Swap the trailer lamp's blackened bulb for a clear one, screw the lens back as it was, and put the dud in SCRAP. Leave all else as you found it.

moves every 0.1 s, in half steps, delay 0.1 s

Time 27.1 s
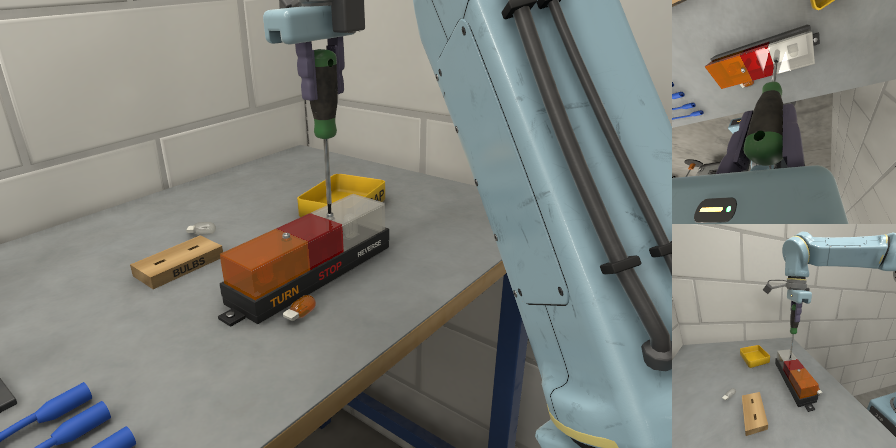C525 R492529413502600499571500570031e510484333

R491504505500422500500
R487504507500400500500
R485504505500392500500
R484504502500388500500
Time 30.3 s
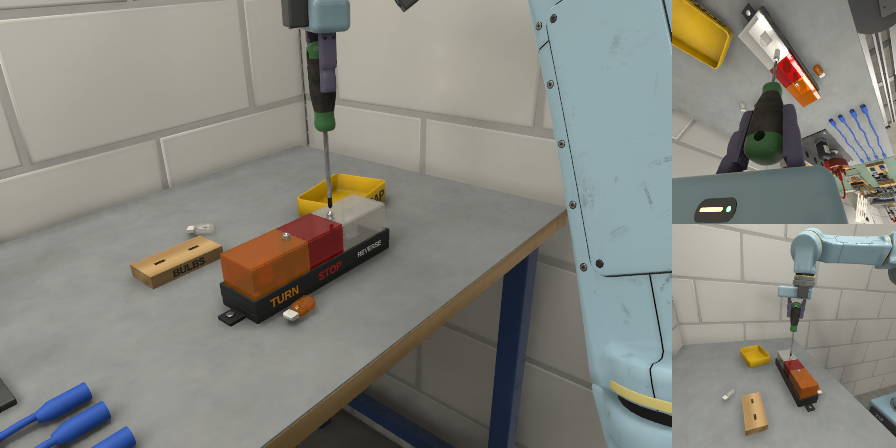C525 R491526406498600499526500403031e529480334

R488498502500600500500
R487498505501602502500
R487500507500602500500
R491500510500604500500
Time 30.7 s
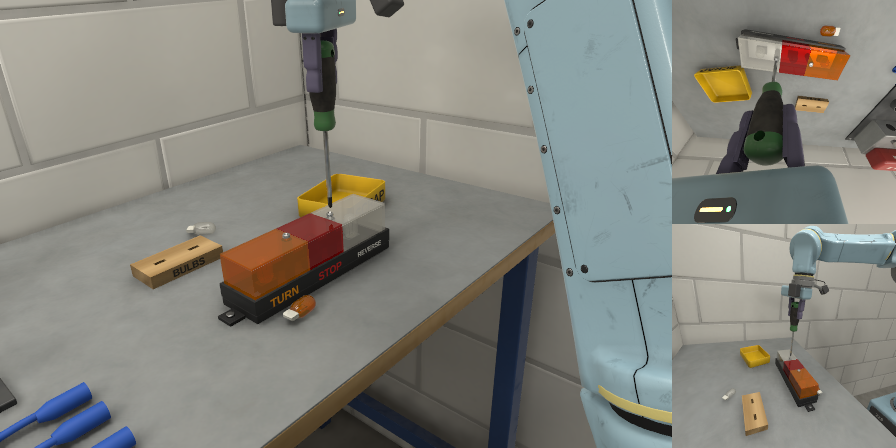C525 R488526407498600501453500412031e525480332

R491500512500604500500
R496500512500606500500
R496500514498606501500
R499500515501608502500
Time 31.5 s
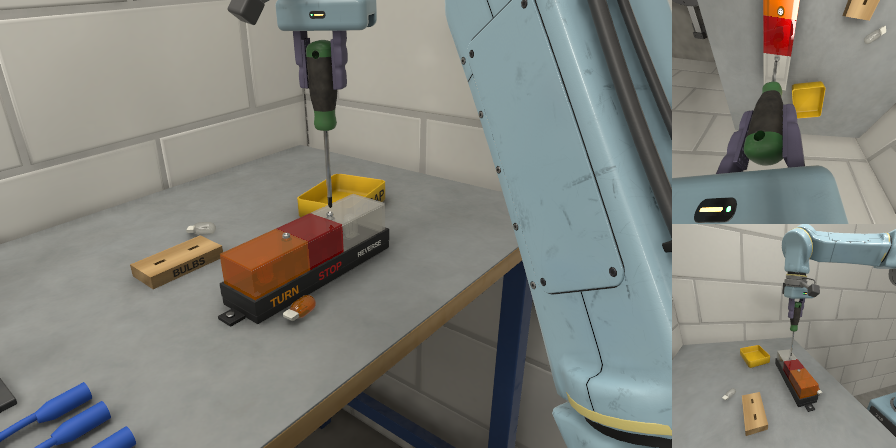C525 R486526412501600502413500549031e516483335

R513500508500610500500e491506503
R512500504500610500500
R516500503500612500500
R515500499499610503500
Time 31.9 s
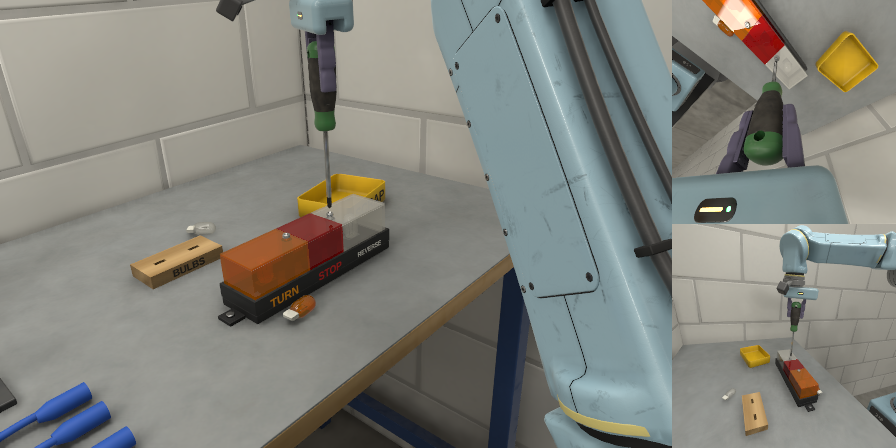C525 R489526414502600501478500598031e514484336

R513500495499610503500
R513500493500600500500
R508500493500578500500
R507500495500554500500
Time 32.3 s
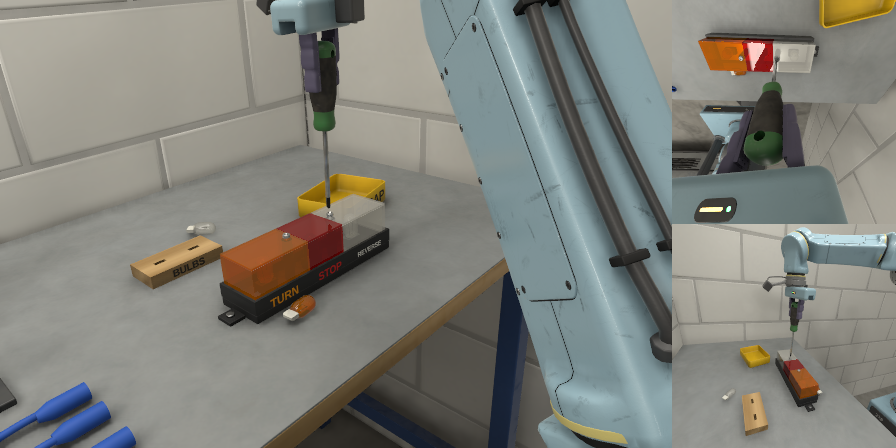C525 R492526413502600499555500583031e511484335

R504500499500526500500
hold
hold
hold
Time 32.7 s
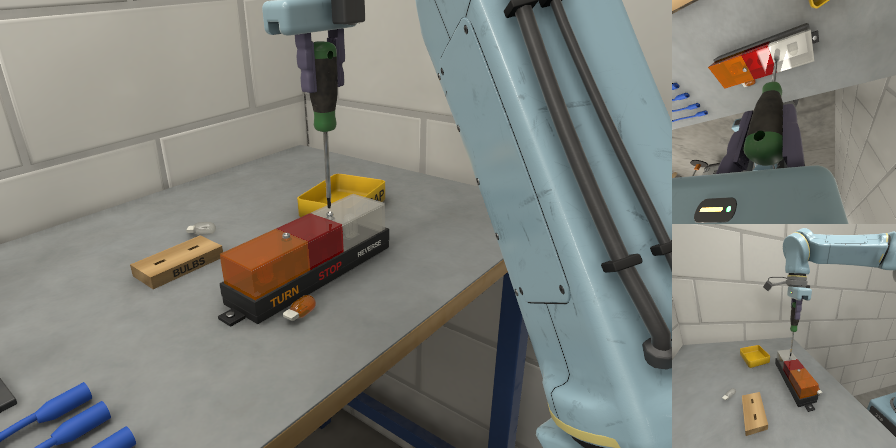C525 R493526412501600499574500567031e511483334

hold
R500504500500498500500
R500510500500496500500
R498512501500496500500
R498512501500492500500
R497508503500472500500
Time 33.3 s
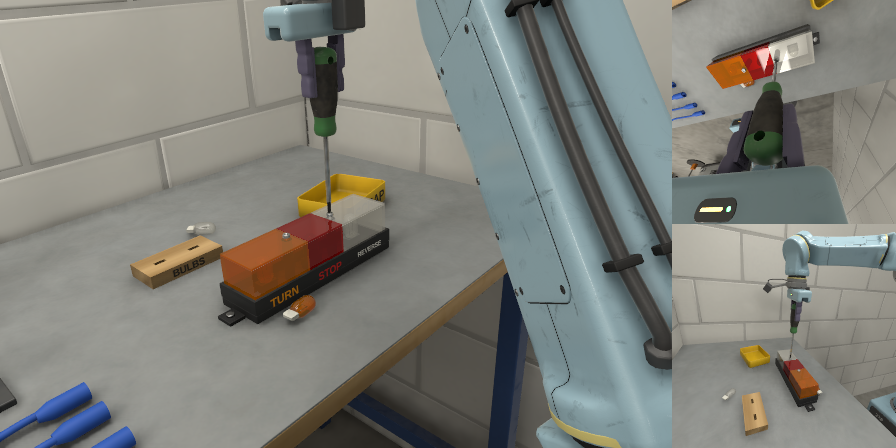C525 R492528413501600499572500569031e511483334

R495506504500450500500
R491506505500422500500
R487506507500402500500
R485506505499390498500
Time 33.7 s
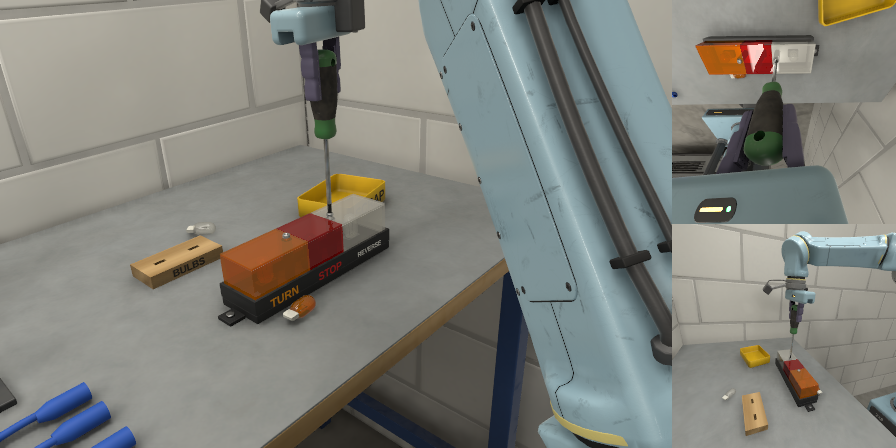C525 R492528413502600500544499590031e512483334

R485506501500390500500
R486506496500390500500
R485506495500390500500
R487506492499388498500
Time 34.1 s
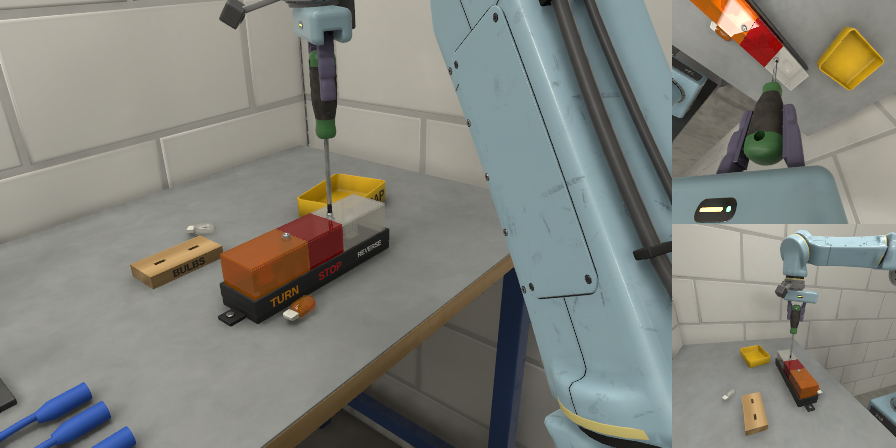C525 R488528413502600502465499594031e514483335

R488506491497388499500
R492506490497390499500
R495506487500390500500
R499506485500392500500e528490495
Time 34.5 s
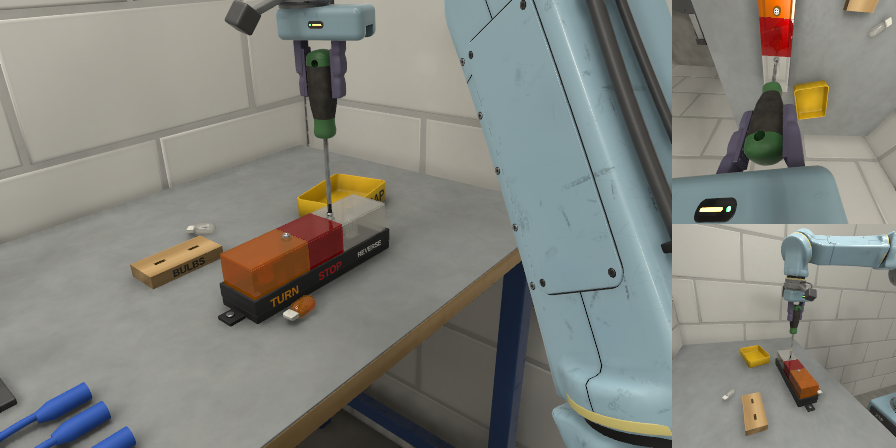C525 R486528412501600502407500536031e517482335

R499506485499392498500
R504506486499392498500
R506506487499394498500
R509506490499394498500
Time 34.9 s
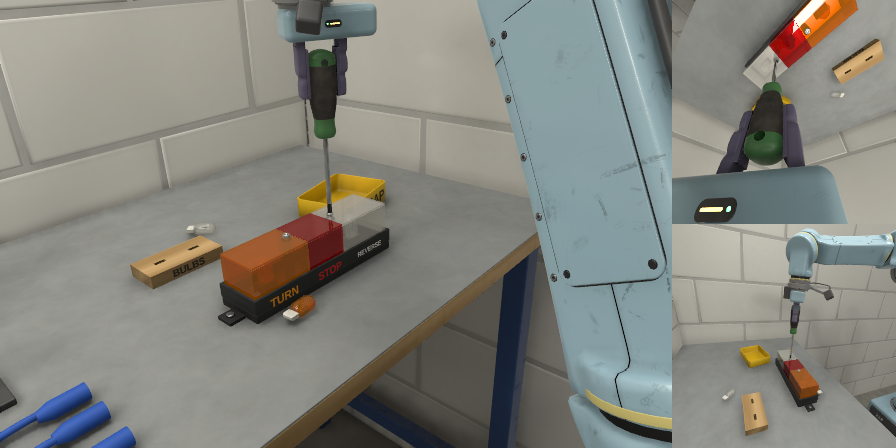C525 R486528408499600503409500459031e522480333

R512506492499396498500
R513506493500398500500
R513506495499400498500
R514506497499398498500
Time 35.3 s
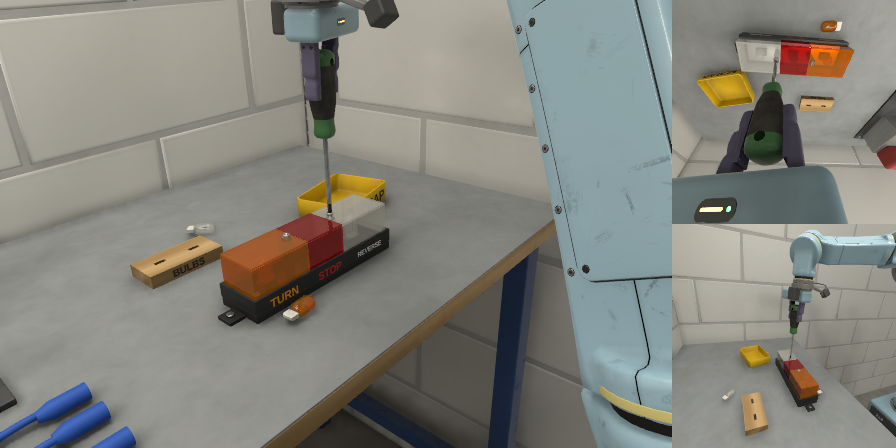C525 R488528406498600501463500407031e526479332

R513506502499398498500
R514506504497400499500
R513506506498404501500
R511506507500420500500
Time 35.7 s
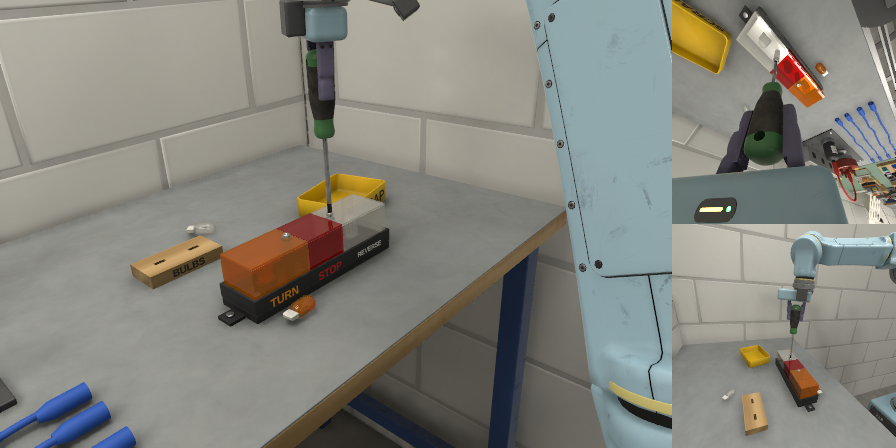C525 R491528406498600499537500407031e529480334

R508502506500440500500
R503494503500468500500
R500486500500498500500
R497488497500528500500e502500499
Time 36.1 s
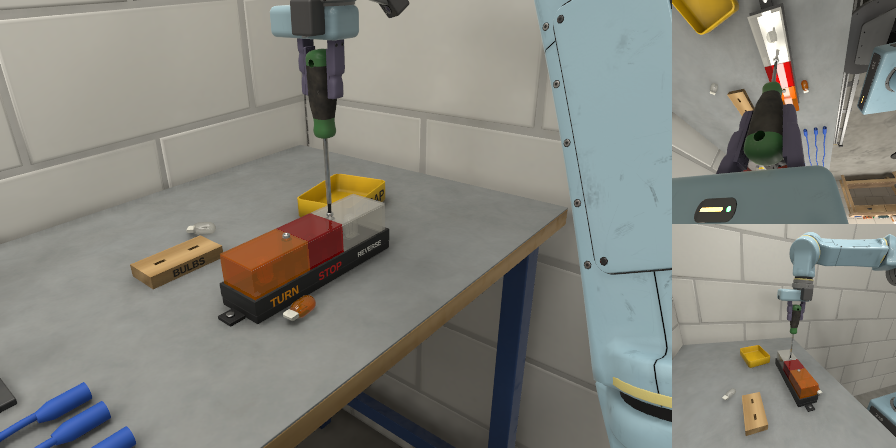C525 R492528407498600499573500432031e531480335

R494494496500554500500
R492498496500580500500
R488498496500594500500
R486500496501600502500
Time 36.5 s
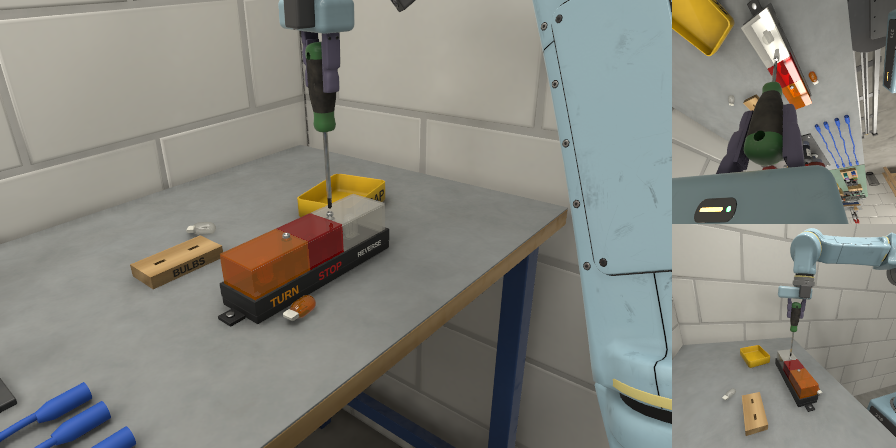C525 R491526407498600499544500410031e530480334

R487500500501600502500
R488498502500602500500
R487498505500602500500
R487500507500602500500
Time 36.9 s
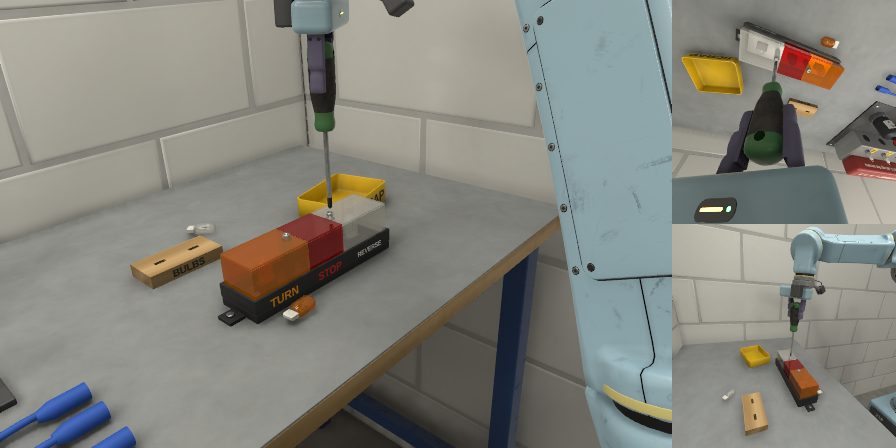C525 R488526406498600501470500404031e526479332

R491500510498602501500
R491500512498606501500
R494500513500606500500
R498500513500604500500
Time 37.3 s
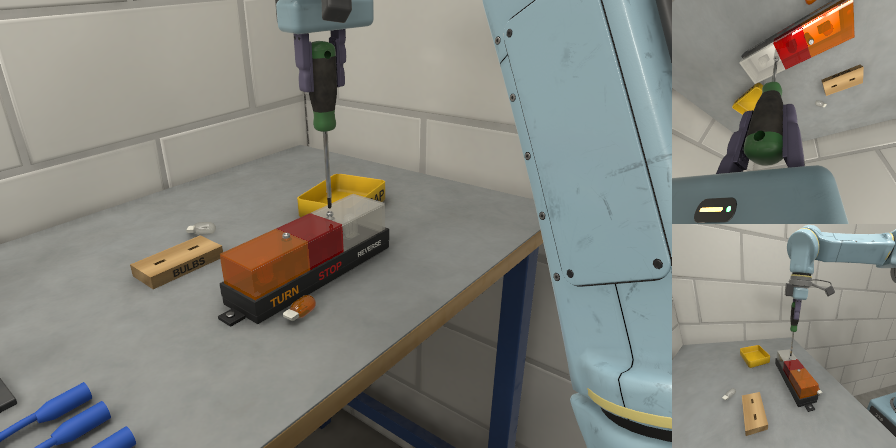C525 R486526408499600502412500453031e522481333

R501500515500606500500
R503500514500610500500
R505500513500610500500
R509500514501612502500
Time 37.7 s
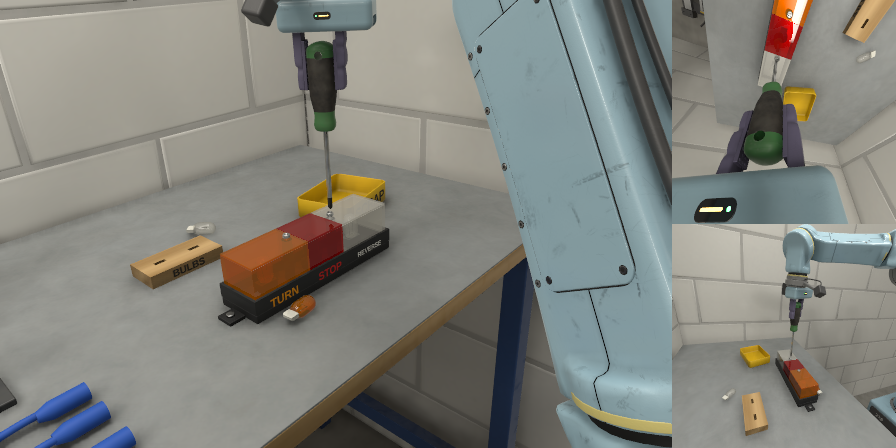C525 R486526411501600502405500530031e517482335

R510500511499610503500e492506507
R513498506498610501500e494506506
R515500505500610500500
R513500502500608500500
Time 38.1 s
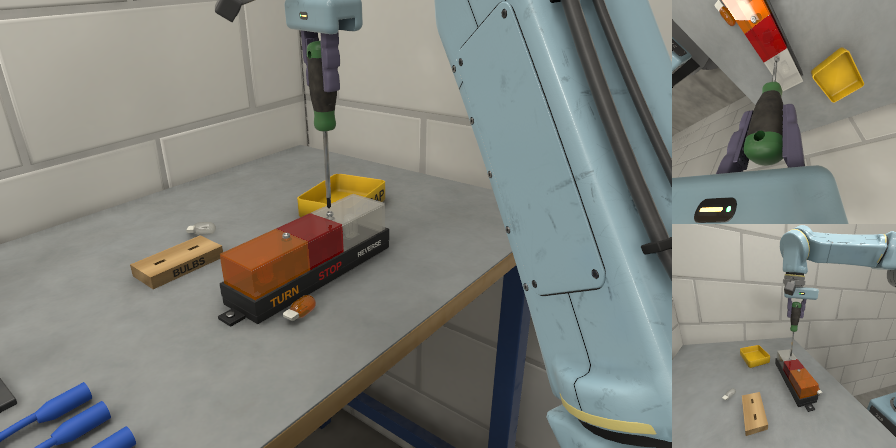C525 R488526413502600501459500591031e515484336

R515500499500612500500
R514500497501612502500
R513500493501600502500
R510500492498580501500
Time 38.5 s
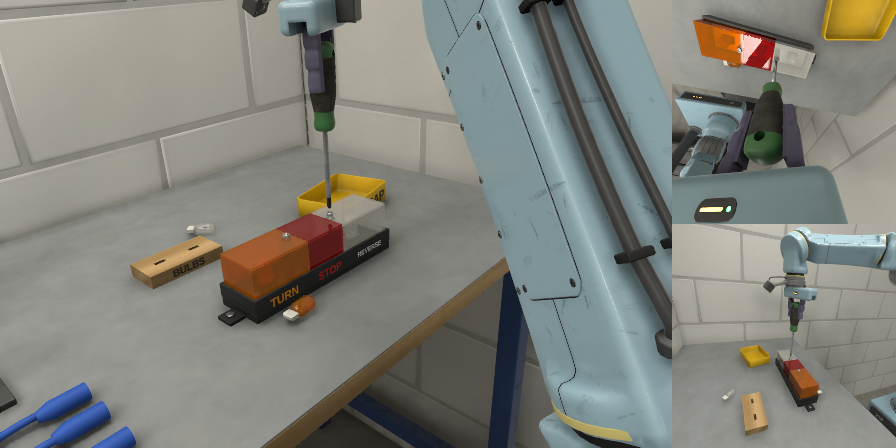C525 R491526414502600499539500592031e512484335

R507500495498554501500
R502500499500524500500
hold
R500500500500500500500
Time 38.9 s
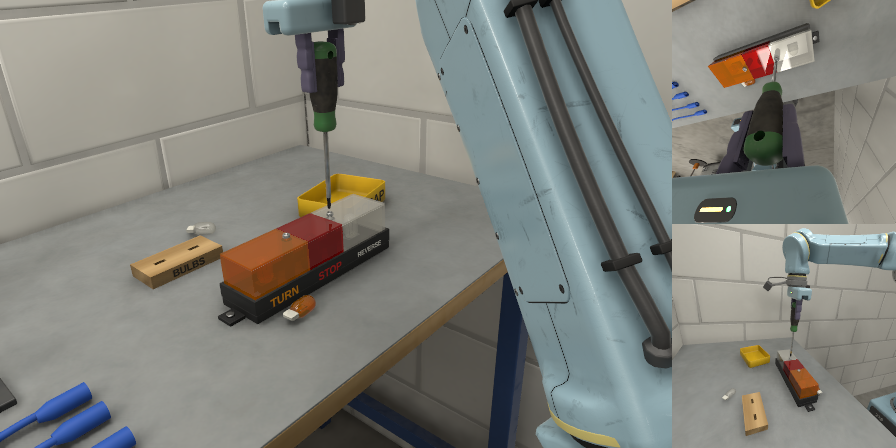C525 R493526413501600498574500568031e511484334

hold
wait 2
R500504500500498500500
R500508500500496500500
R500510500500496500500
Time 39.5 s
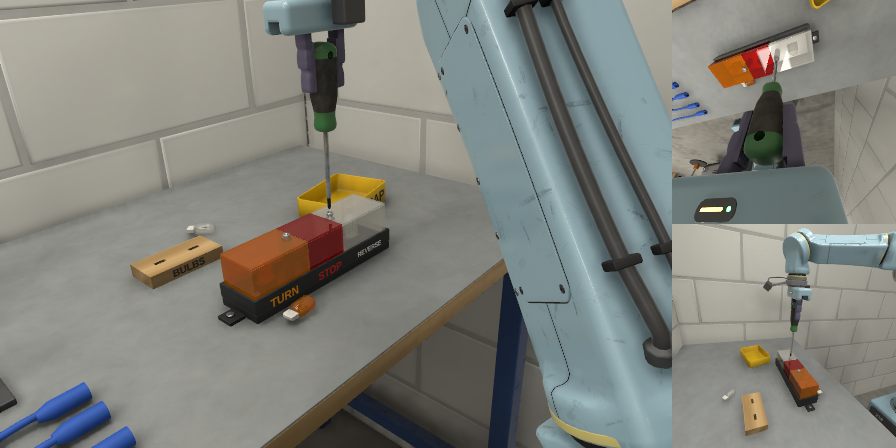C525 R493527413501600498573500568031e511483334

R500510500500492500500
R497508503500474500500
R495504504500450500500
R491504505500422500500
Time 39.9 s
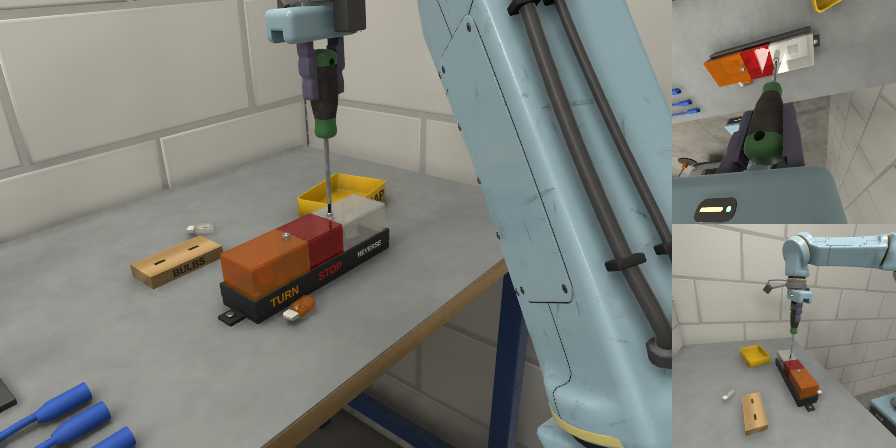C525 R492528413501600499566500575031e511483334

R487504507500400500500
R484504503499392498500
R485504501500390500500
R486504496500388500500
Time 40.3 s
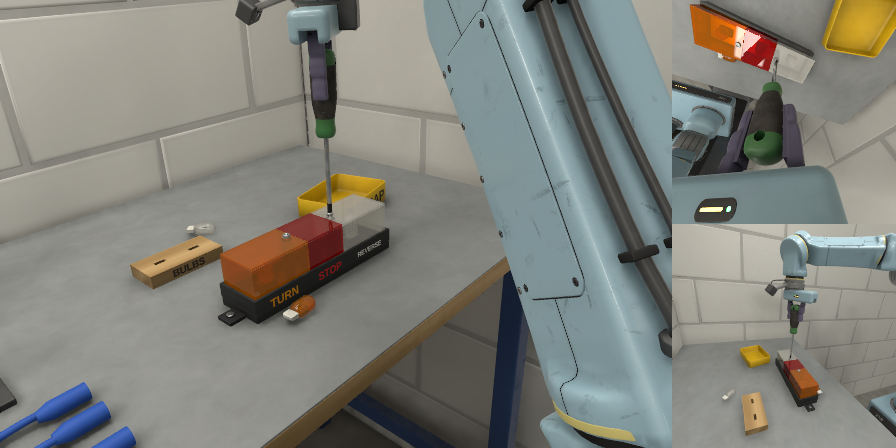C525 R490528414502600500505500600031e513484335

R485504495499388498500
R487504492499388498500
R490504491499388498500
R493504487497388499500
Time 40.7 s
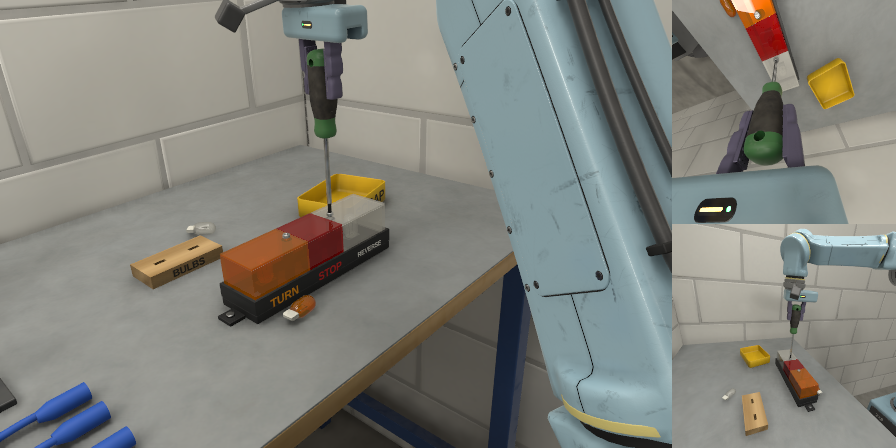C525 R487528413502600502430500571031e515483335

R495504487499388498500e525494498
R499504485499390498500
R501504485499392498500
R504504486499394498500
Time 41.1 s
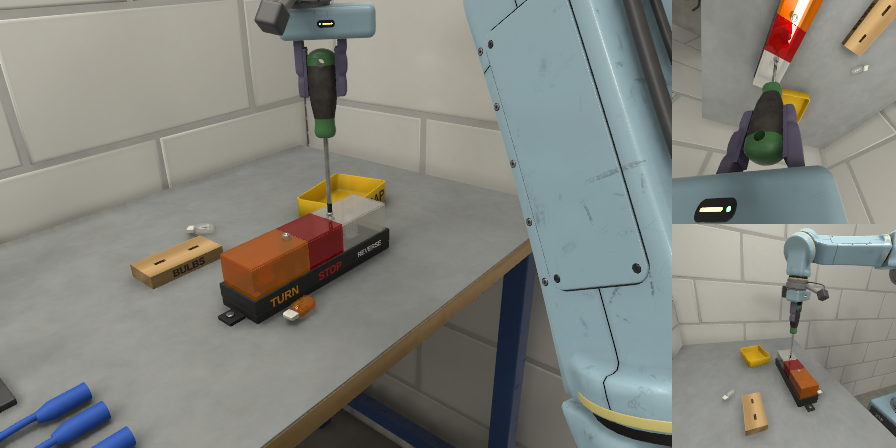C525 R486528410499600503400499497031e520481334

R506504487499392498500
R509504488499394498500
R511504490499396498500
R513504493499398498500
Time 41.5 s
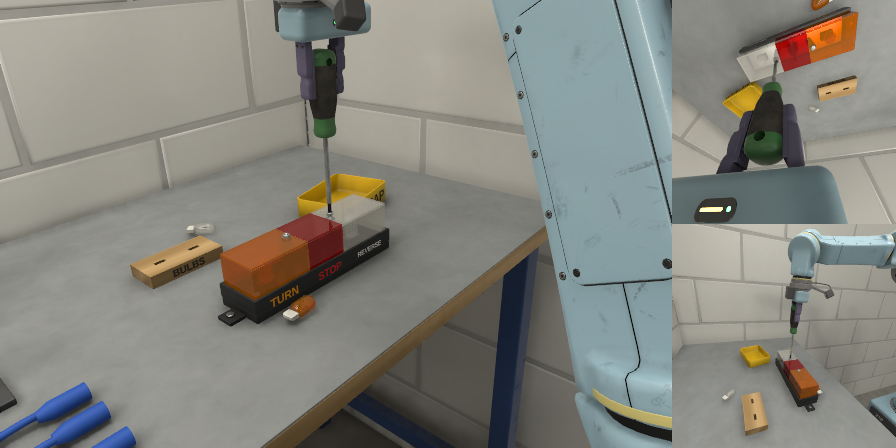C525 R487528407498600502432500427031e524480333

R513504495499398498500
R514504497499398498500
R515504501499398498500
R514504504499398498500
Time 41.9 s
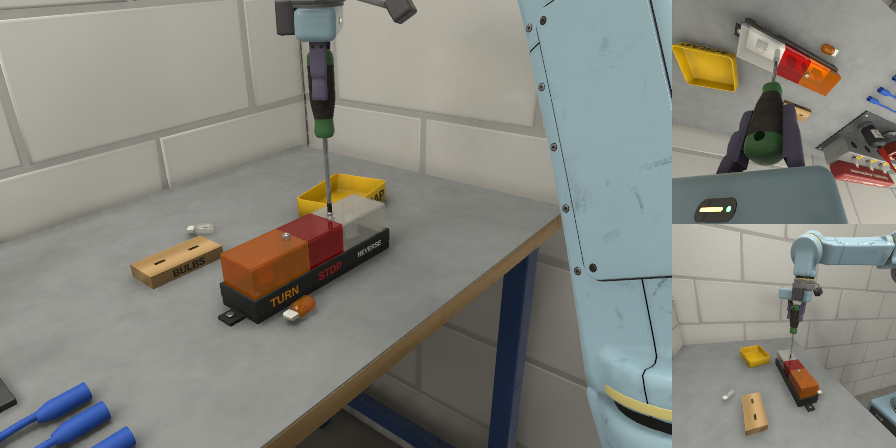C525 R489528406498600500501500400031e528479333

R515504505500402500500
R513504506500418500500e520506514
R508502506499442498500
R503492503499470498500
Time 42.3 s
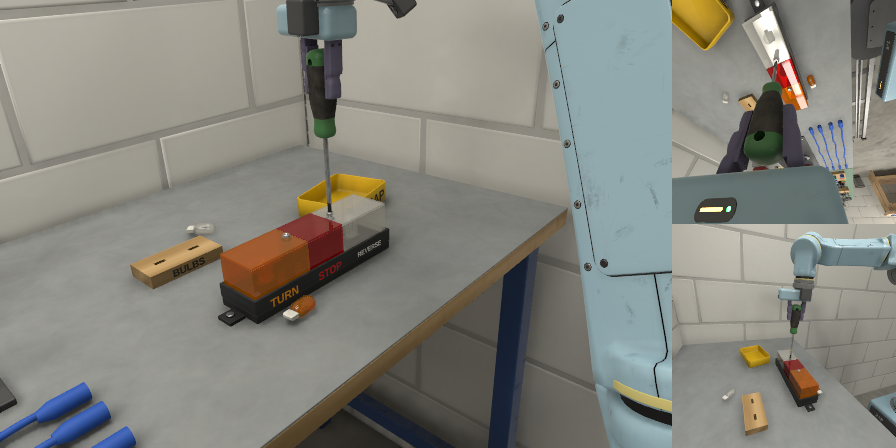C525 R492528407498600499564501423031e531480335

R502486499500498500500
R499486498500528500500
R494494496500554500500
R490498495500576500500
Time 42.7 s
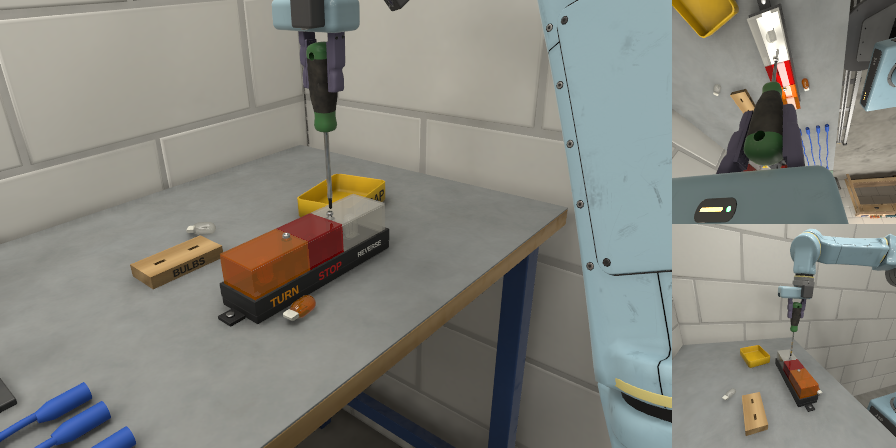C525 R493526407498600499567500426031e531480335

R490500495500588500500
R486500496501596502500
R485498499500598500500
R486498503500602500500
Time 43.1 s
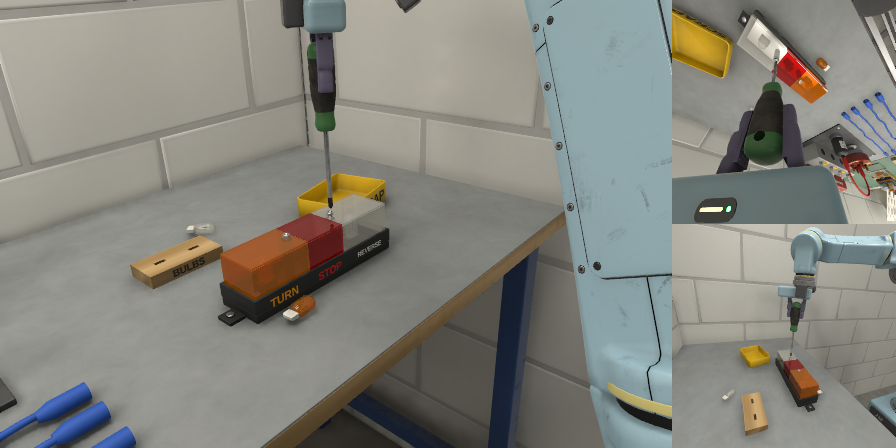C525 R490526406498600500510500401031e528480333

R487500507500602500500
R490500508500600500500
R491500510500602500500
R491500512501604502500
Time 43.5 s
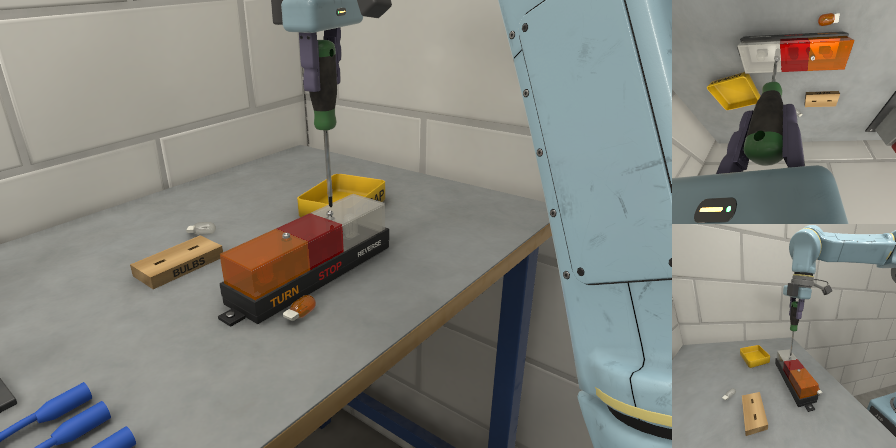C525 R487526407499600501438500421031e524480333

R493500511501606502500
R496500512498604501500
R499500515498608501500
R503500516500608500500e488508513
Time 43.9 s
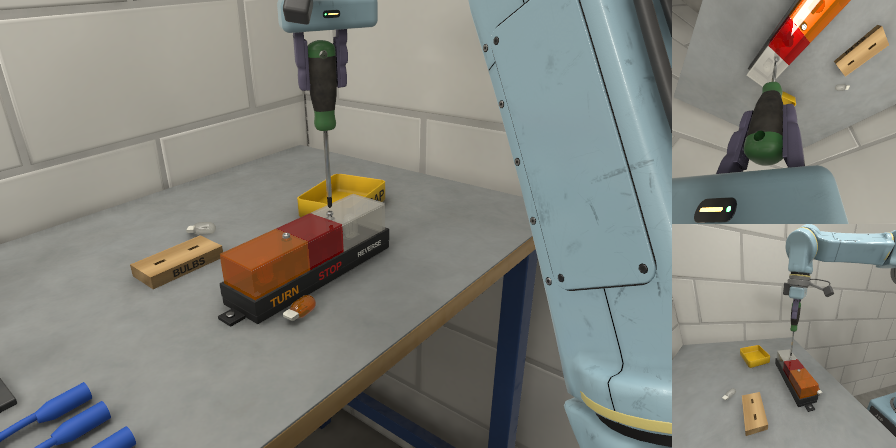C525 R486526410500600502401500489031e519481334

R507498513500608500500
R508500512500612500500
R510500511498612501500
R512500509499612503500
